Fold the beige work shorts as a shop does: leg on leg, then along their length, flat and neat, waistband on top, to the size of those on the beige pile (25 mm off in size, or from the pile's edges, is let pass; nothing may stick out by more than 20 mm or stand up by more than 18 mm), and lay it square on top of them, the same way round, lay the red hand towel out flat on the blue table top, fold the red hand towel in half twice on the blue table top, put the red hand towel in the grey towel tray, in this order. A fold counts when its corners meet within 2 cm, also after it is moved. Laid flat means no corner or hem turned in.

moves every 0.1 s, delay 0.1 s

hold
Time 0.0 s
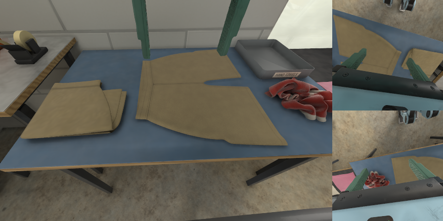C550 R595527279500600500400500493110e626487210 L505526307500600500400500493110e435493284 E496550

E501502
E501506
E502508
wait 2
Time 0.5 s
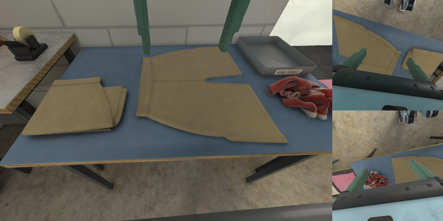C551 R595527279500600500400500493110e625486210 L505526307500600500400500493110e435493285 E496552

hold
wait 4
R500499500 L500498500
R500494500e505500503 L500493499e502505506
R500486499e509496504 L500486499e504505509
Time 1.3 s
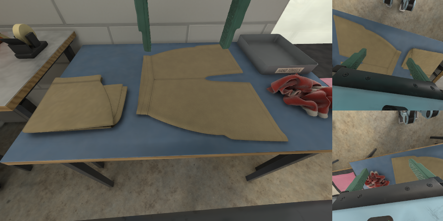C551 R595527278500600500400500493110e625486210 L505525307499600500400499494110e435493285 E496552

R500480500501500500500e508490504 L500480500e505499507
R500475500e505485504 L500475500501500500500e507494504
R500474499e503483503 L500474500e507491502
R500477499e503483502 L500477499e506489501
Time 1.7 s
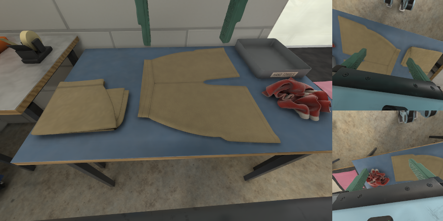C551 R595525280500600501400500493110e628491213 L505523309500600501400500494110e437501290 E496552

R500479500e503483502 L500479499e505488500
R500481500e502482502 L500481500e503486500
R500480500e502481501 L500480500e503483498
R500479500e502481501 L500479500e502480497
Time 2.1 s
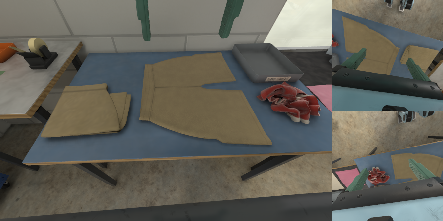C551 R595525282500600500400500493110e629492217 L505523311500600501400500493110e439504293 E496552

R500479500e502481501 L500479500e502479496
R500480500e502480500 L500480500e501480496
R500481500e502480501 L500481500e501480496
R500482501e503480501 L500482501e501481496
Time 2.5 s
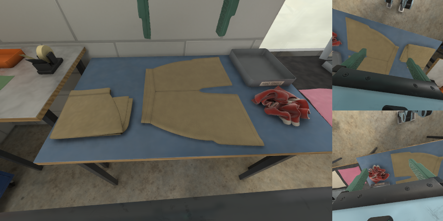C551 R595525286500600501400500493110e629492221 L505524315500600501400500494110e440504294 E496552

R500487501e504481502 L500488502e500484497
R500495502499500500500e504490503 L500496502499500500500e499492499
hold
hold
